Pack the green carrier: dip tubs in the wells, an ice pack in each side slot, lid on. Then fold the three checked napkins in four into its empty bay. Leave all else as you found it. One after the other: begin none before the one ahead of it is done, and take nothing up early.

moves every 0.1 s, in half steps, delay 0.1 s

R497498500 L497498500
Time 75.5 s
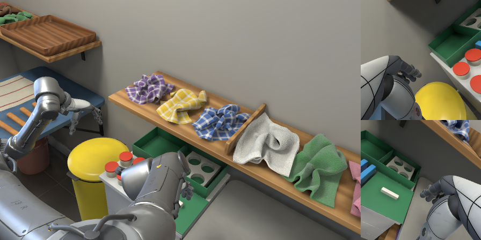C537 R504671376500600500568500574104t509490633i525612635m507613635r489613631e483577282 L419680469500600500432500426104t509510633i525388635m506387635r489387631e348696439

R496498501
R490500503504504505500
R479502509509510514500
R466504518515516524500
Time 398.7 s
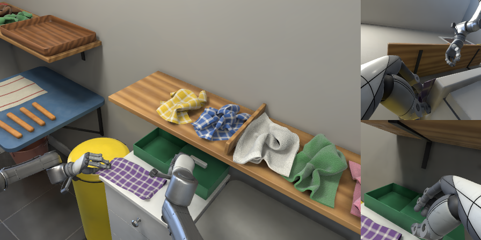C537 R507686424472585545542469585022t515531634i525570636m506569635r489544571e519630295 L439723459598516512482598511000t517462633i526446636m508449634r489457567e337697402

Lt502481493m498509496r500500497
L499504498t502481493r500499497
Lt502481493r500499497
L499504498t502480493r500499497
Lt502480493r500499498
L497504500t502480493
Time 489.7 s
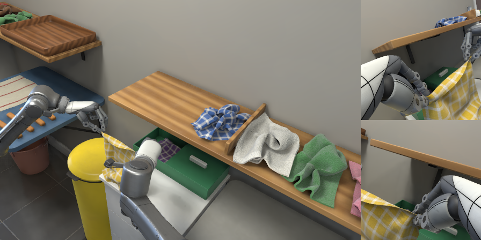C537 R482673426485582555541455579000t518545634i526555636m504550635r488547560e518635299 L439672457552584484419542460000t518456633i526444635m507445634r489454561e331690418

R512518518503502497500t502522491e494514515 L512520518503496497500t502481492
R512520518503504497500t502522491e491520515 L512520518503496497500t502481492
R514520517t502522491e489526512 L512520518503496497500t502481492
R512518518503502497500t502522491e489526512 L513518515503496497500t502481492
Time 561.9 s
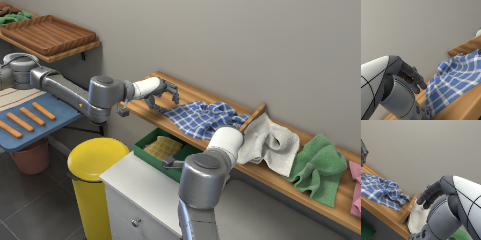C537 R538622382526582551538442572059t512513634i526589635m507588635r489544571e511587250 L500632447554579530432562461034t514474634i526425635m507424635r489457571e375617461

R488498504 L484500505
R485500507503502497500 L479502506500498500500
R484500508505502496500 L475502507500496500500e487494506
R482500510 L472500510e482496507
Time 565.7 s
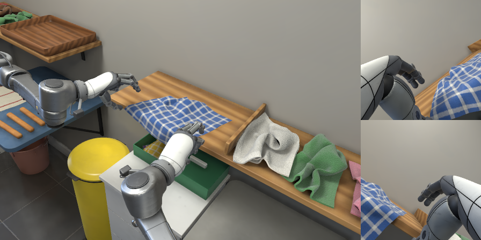C537 R517633397547556568532417546078t511504634i526598635m507598635r489544571e519620270 L464629447559568544445573460066t512490634i526409635m507408635r489457571e348622467

R485522510509506492500 L486522483514502479500e487550490
R485520510509506492500 L493528488515502477500e490552488
R486518511511504494500 L496532493517502476500
R489518512511504494500 L499534493517502476500
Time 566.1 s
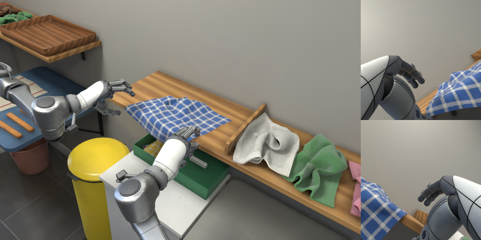C537 R515637399552550569530414540078t511504634i526598635m507598635r489544571e518629275 L463633445568555549456584468065t512490634i526409635m507408635r489457571e346632464

R489518512509504492500 L502534496517504476500
R490516513509506492500 L504530499516504479500
R489516522508506494500e495532538 L510526502511502486500
R492516528508506494500 L515520509507502489500
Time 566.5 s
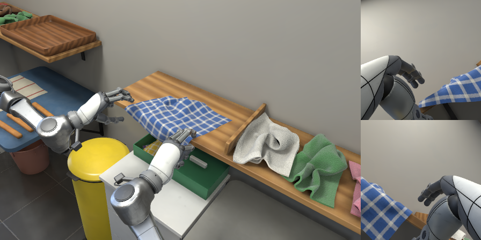C537 R513641402557542570527409533078t511504634i526598635m507598635r489544571e516637281 L464639444576537553469593479065t512490634i526409635m507408635r489457571e345641461

R496514529508506494500 L520514515e513502497
R496512527506506495500 L522510518e516496500
R496506521505506496500 L520504515e516496500
R497504515505504496500 L513502513e508498501
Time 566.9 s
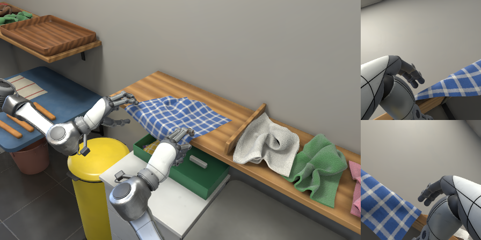C537 R513644409562537569525407527078t511504634i526598635m507598635r489544571e515643289 L469643448578534553472594481065t512490634i526409635m507408635r489457571e348642461

R498502510 L508498509e506498501
R497502505 L504500505e507498499
R497500503502500499500
L499498498
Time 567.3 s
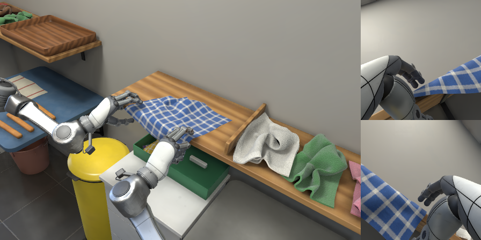C537 R513645411563534569523406525078t511504634i526598635m507598635r489544571e514644291 L471643449578534553472594481065t512490634i526409635m507408635r489457571e348641461

hold
hold
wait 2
R500498497 L500498497
hold
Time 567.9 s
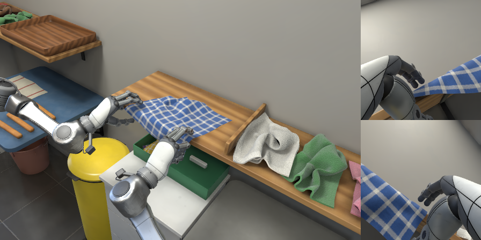C537 R513645411563534569523406525078t511504634i526598635m507598635r489544571e514644291 L471643449578534553472594481065t512490634i526409635m507408635r489457571e349641461

hold
hold
R499502498 L493502498
R500508500 L489508496
R500512500 L486512496
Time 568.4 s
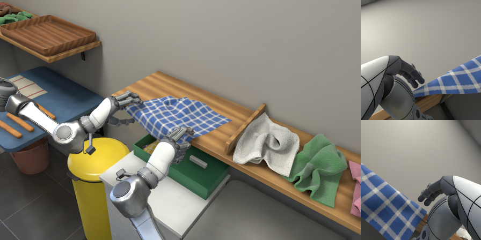C537 R513645411563534569523406525078t511504634i526598635m507598635r489544571e514645291 L470644449578534553472594481065t512490634i526409635m507408635r489457571e348642460

R500512500 L489512496
R499510498 L492510496
R499506498 L495506497
R500502500 L495502497500498500500
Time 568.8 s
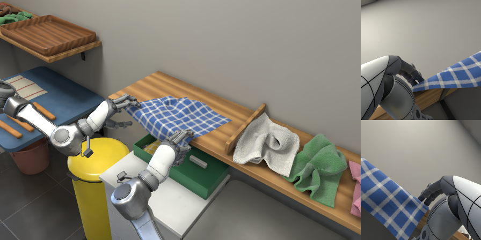C537 R514648411563534569523406525078t511504634i526598635m507598635r489544571e513646291 L469646449578534553472594481065t512490634i526409635m507408635r489457571e347643460

R503498503500498500500 L496500495500496500500
R504498505500496500500 L498498494500492500500
R506498508500494500500 L498498491500490500500
R509498511500492500500 L497498487500488500500
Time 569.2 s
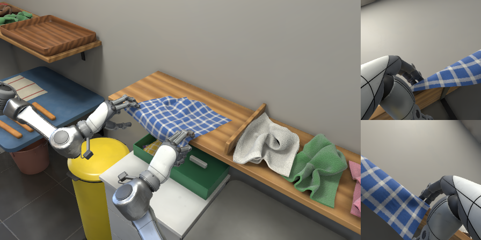C537 R514648412562534571523406525078t511504634i526598635m507598635r489544571e514645290 L468646448576534556473594479065t512490634i526408635m507408635r489457571e349646459

R510498512500490500500 L496498488500488500500
R510498512500488500500 L497498487500486500500e527516488
R510498512500488500500 L496498488500484500500e528516487
R512498511500488500500 L496498485500484500500
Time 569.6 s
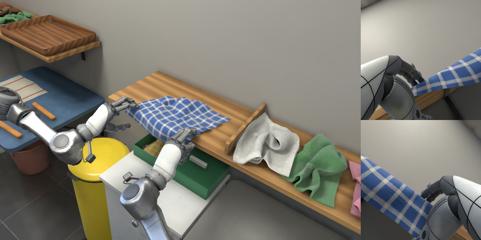C537 R517648415556534576520406527078t511504634i526598635m507598635r489544571e515642290 L468646446569534563475594476065t512490634i526408635m507408635r489457571e353649456

R512498511500490500500m499499500e508480504 L496500488500486500500
R509498511500492500500 L496500488500488500500
R507498512499492498500 L497498490500490500500
R509500514497494500500r500500501 L498500494500492500500
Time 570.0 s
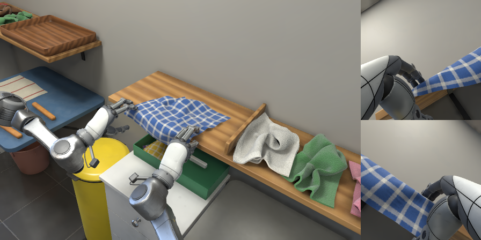C537 R518648417552533579518406528078t511504634i526598635m506597635r489543570e516639289 L467646443564534569477594474065t512490634i526408635m507408635r489457571e358653453

R509502514498494501500 L500502500500494500500
R509502514r500501503 L500502503
L500500503
hold
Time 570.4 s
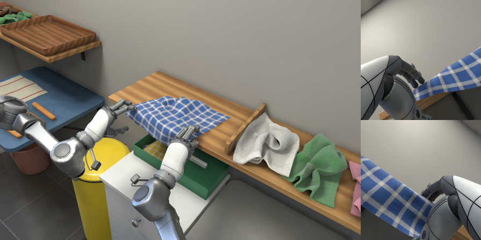C537 R519647417551532580517405527078t511504634i526598635m506597635r490542569e516639289 L466646443561534571478594474065t512490634i526408635m507408635r489457571e359654452

hold
Rr499501504
Rr499502504
Rr499502504 L501502504
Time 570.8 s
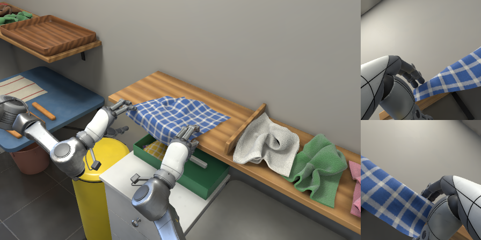C537 R519647417551532580517405527078t511504634i526598635m506597635r489542570e516639289 L467646443561534571478594474065t512490634i526408635m507408635r489457571e359654452

Rr500502504 L501502507
Rr500502505
hold
hold
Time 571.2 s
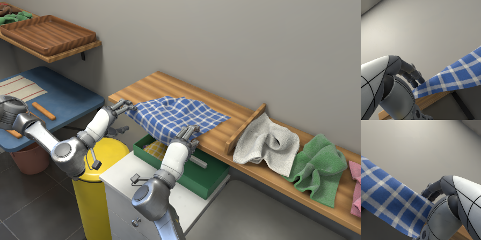C537 R519647417551532580517405527078t511504634i526598635m506597635r489543571e516639289 L467646443561534571478594474065t512490634i526408635m507408635r489457571e359654452

Rr499502504
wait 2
Rr500502504
R504502512497496503500t500497499i500503500m501504500
R498500504502498499500t499494499i500506500m501507500
R490496498507500496500t499494500
R486496493512498493500
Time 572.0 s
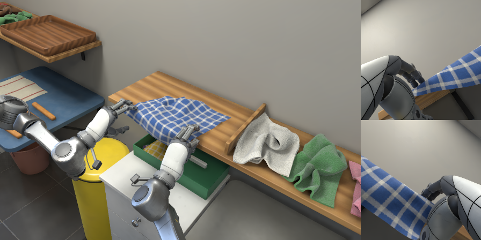C537 R518647417552529580515404524089t510499633i526603635m507603635r489545575e516640290 L467647444561534571478594474066t512490634i526407635m507407635r489457571e359654452

R485498491517498489500r501499498
R484502493523498487500r501499497
R483504495524500485500r500499497e489526524 Lm500502500
R485506497524500485500r500499498
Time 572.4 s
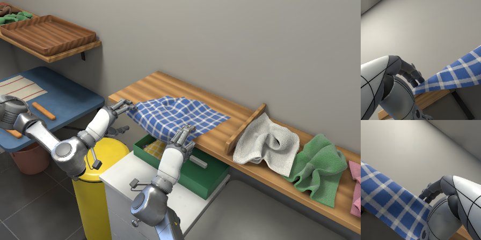C537 R516647416554511584506401510091t510497634i526604635m507604635r489544572e514645292 L467647444561534571478594474066t512490634i526408635m507408635r489457571e359654452

R485506497524500485500
R483508495521500485500
R486506496520500486500 Li499501500m500502500
R487504497517500489500 Li499502500
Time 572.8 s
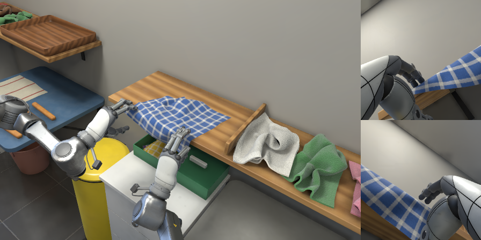C537 R513648415554492584496400493091t510497634i526604635m507604635r489543571e511651296 L467647444561534571478594474066t512490634i526408635m507408635r489457571e359654452

R492502499515500490500
R493502498512500493500
R496500498509500495500
Li500502500m500502500
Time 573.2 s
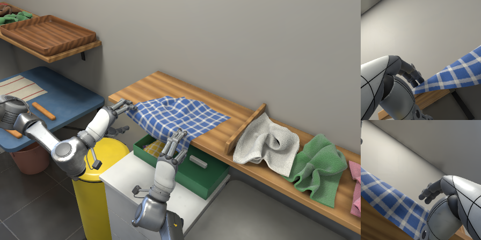C537 R512648415553481583490402484091t510497634i526604635m507604635r489543571e509653299 L467647444561534571478594474066t512490634i525408635m507408635r489457571e359654452

R497498500
R497498500
Li501502500
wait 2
R500498500502500499500t500502500i500497500m500497500 Li500502500
R501498502503500497500t501504500i500494500m500495500
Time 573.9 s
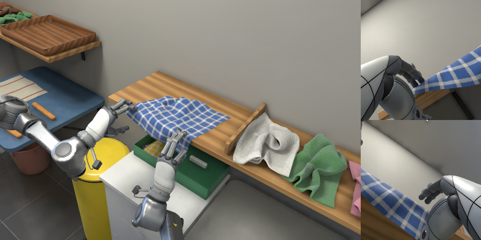C537 R512648415553480583490402483090t510498634i526603635m507604635r489543571e509653300 L467647444561534571478594474065t512490634i526408635m507408635r489457571e359654452

R501496504m500495500 Lm500503500
R501496504t501504500i500494500m500495500
R500496500t501504500i500494500m500495500
R497498497t501504500i500494500m500495500 L499500498i499502500
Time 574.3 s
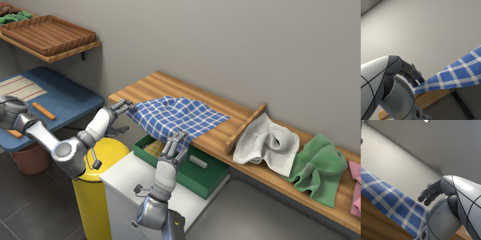C537 R512648415553479582489402482076t511503634i526595635m507597635r489543571e509653301 L467647444561534571478594474065t512490634i526408635m507408636r489457571e359654452

R494498492t501504500i500494500m500495500
R491500489t501504500i500495500m500495500
R490500488t501504500i500495500m500495500
R489500486t501505500i500495500m500495500
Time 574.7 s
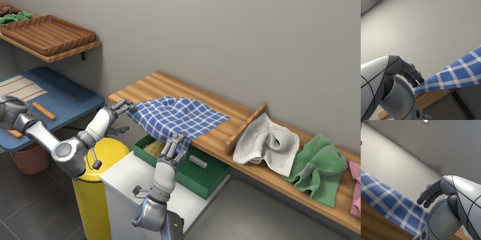C537 R511648413553479582489402482063t512509634i526587635m507590635r489543571e509654299 L467647444561534571478594474065t512490634i525408635m507408636r489457571e359654452

R489498483t501505500i500495500m500495500 Lm500503499
R489498483t501505500i500495500m500495500
R489498486t501505500i500495500m500495500
R490498488t501505500i500495500m500495500
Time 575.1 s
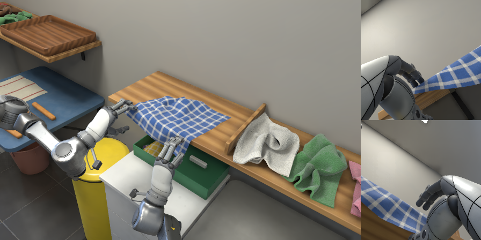C537 R509648410553479582489402482052t513514634i526582635m507584635r489543571e509654296 L467647444561534571478594474065t512490634i525408635m507408635r489457571e359654452

R490494488t501504500i500495500m500495500
R491494489497500500500t501504500i500495500m500495500
R492494491496500501500t501504500i500495500m500495500e506490495 Li500503500
R491494492497500503500t501504500i500495500m500495500
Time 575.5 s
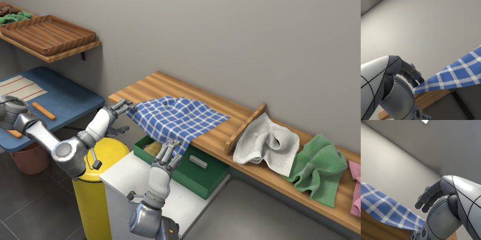C537 R508648408553481583490402484040t514520634i526575635m507577635r489543571e510653294 L467647444561534571478594474065t512490634i525408635m507408635r489457571e359654452

R491492492497500503500t501504500i500495500m500495500 Li501503500
R492492491t501504500i500495500m500495500
R495492491498500501500t501504500i500495500m500495500
R495492494497500503500t501504500i500495500m500495500 Lm499502500
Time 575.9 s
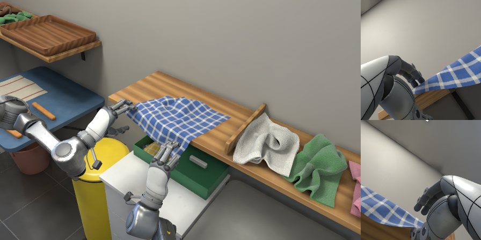C537 R507646406553484583491401486028t514525634i526568635m507570635r489543571e510652292 L467647444561534571478594474065t512490634i526408635m507408635r489457571e359654452

R493492495t501504500i500495500m500495500
R493492495496500501500t501504500i500495500m500495500
R495492494t501504500i500495500m500495500 Li499502500
R495492494497500503500t501504500i500495500m500495500
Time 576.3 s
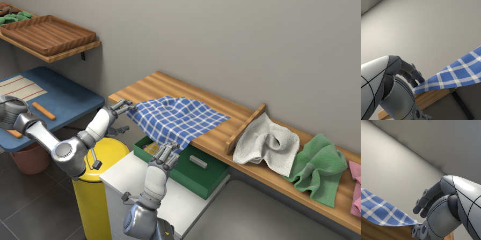C537 R506645406554486583492401489018t515529634i526562636m507564635r489543571e511651290 L467647444561534571478594474065t512490634i526408635m506408635r489457571e359654452

R496492495t501504500i500495500m500495500
R497492497497500503500t501504500i500494500m500495500 Lm501502500
R496494498t501504501i499494500m500495500
R496494498496500501500t501504500i499494499m500495500 Lm501502501
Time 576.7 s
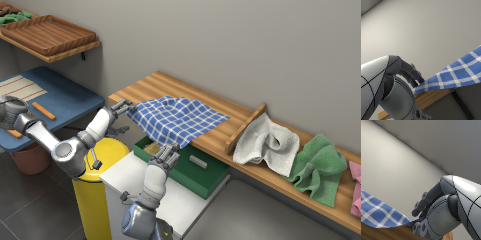C537 R506644405554489584494401491007t516534634i526556636m507558635r489543571e511650289 L467647443561534571478594474065t512490634i525408635m507408635r489457571e359654452

R497496497t501505500i500495499m500495500
R497496497497500503500t501506500i500497499m500495500 Li500503500
Rm500496500 Lm500503500
R499496498498500501500t501506500
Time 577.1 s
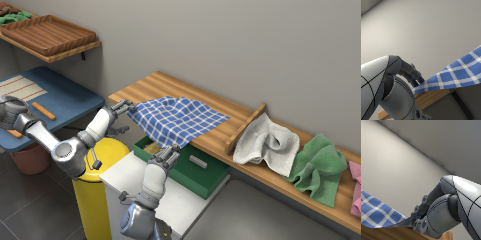C537 R506644405554492584496400493000t516537635i526551635m507554637r489543571e512649288 L467647443561534571478594474065t512490634i526408635m507408636r489457571e359654452

Rt501507498i499498499m499496498 Lm499503499
Rt502515495i498494498m499491495r500500498
Rt503523491i497491496m498487493r500500497
Rt503525491i497491496m498487493r500500497
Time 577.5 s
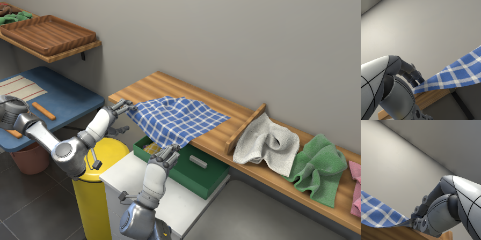C537 R506644404554492584496400493000t517540635i526550635m507552636r489543569e512649287 L467647444561534571478594474065t512490634i526408635m507408635r489457571e359654452

Rt503524491r500500497
Rt502521492r500500497
Rt502520492r500500497
Rt502520492r500500497
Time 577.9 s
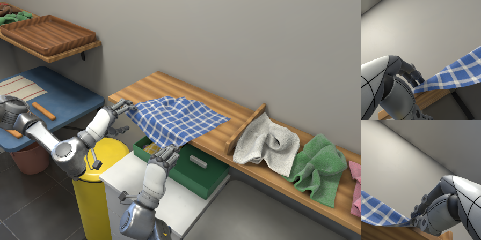C537 R506644404554492584496400493000t517543634i527551635m506547634r489543566e512649287 L467647444561534571478594474065t512490634i526408635m506408635r489457571e359654452

Rt502520492r500501497
Rt502520492r500501497
Rt502520492
Rt502520492r500501498 L497500500502500499500i500503500
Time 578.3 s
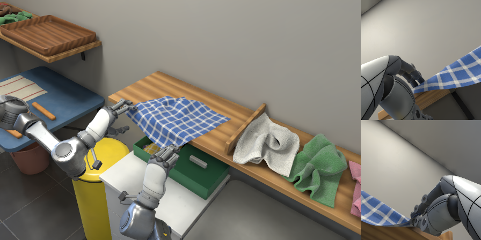C537 R506644404554492584496400493000t517543634i527551635m506547634r489544562e512649287 L467647444561534571478594474065t512490634i526408635m506408635r489457571e359654452

Rt502520492 L496496498505504496500t501497500i500504500m500504500
Rt502520492r499502499 L495492497509506492500
Rt502520492 L496492498515506487500t501497500e497490505
R497498500t502520492 L499496498519502482500t500496499i500502500m500502499r500500499e504494502
